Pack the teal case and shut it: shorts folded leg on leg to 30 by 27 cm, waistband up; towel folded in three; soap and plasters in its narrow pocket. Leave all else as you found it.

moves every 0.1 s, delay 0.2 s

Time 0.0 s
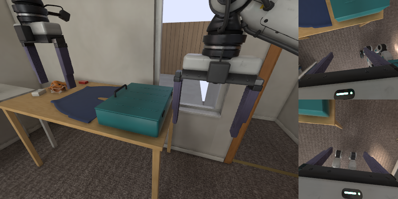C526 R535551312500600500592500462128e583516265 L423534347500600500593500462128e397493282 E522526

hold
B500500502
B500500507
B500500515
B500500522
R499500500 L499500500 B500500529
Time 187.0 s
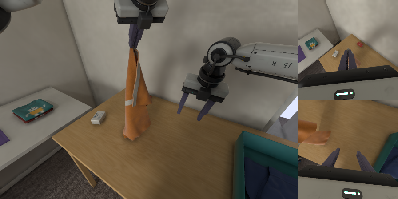C536 R539586341488597519592518466071e596519271 L485525371473571565592500538004e435495301 E514536

R448494485491518527500e508510498
R445487484488521530500e509511497
R444481483484523532500e509513497
R446472484480524534500e510514496
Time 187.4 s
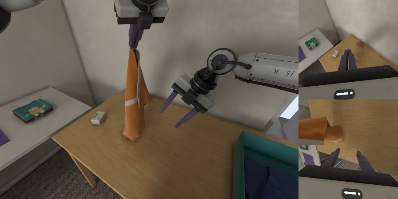C536 R517585335456588516567545441071e598522270 L485525371473571565592500538004e435495301 E514536

R450465485475526536500e510514496
R456459487470527537500e511515495
R464454490466526537500
R473451495462526537500
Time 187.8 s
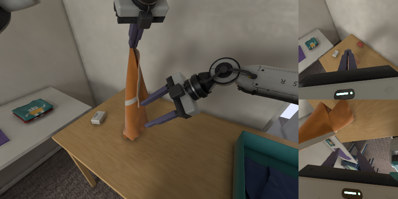C536 R494571329422561515513540409071e602527269 L485524371473571565592500538004e435495301 E514536

R482452501458525538500
R492455506455524538500
R502461511453523538500
R511468515452521537500
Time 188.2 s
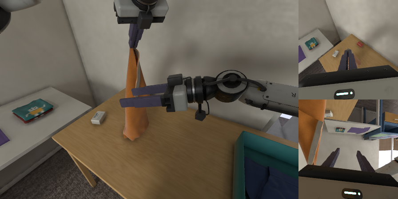C536 R483550327406522526469474409071e607533266 L485524371473571565592500538004e435495301 E514536

R519479518451520537500
R524489519451519536500
R527500517452518535500e508516491
R529510515454518533500e508511491
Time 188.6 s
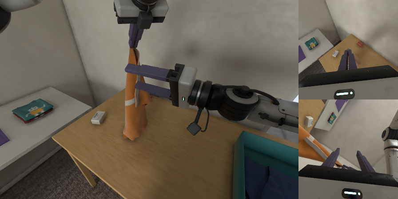C536 R489538334414498551483408466071e611540263 L485524371473571565592500538004e435495301 E514536

R531518512456518532500e507511491
R530526507458517530500e508512490
R529531502461517527500e506511491
R527535498464517524500e505510492
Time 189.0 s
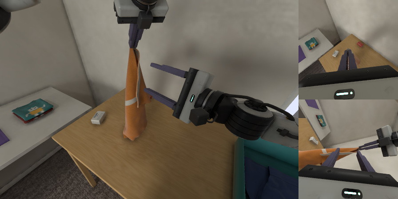C536 R502544340432502573533411532071e615546258 L485524371473571565592500538004e435495301 E514536

R525536494467517522500e505506493
R523535490471516519500e505504493
R520533487474515516500
R517530486477513513500
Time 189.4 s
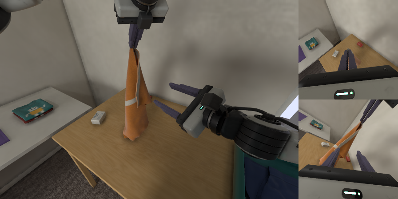C536 R514559338449522583571456556071e618550254 L485524372473571565592500538004e435495301 E514536

R515526486481511511500
R512522487484510509500e503500496
R509517489488508506500
R507512492492506504500
